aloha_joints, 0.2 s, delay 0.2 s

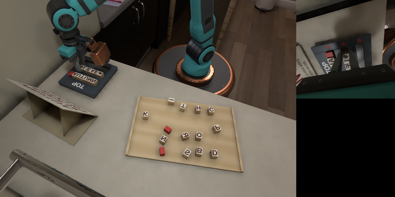R joints 51 13 99 0 68 -125, 502 -548 819, 0 0 -100, -96 27 0, 21. Camera 1045 -190 1363, -61 -8 -79, -15 99 2
[0.894, 0.222, 1.735, -0.001, 1.179, -2.187, 0.19]

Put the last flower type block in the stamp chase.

[0.891, 0.220, 1.738, 0.001, 1.177, -2.184, 0.00]
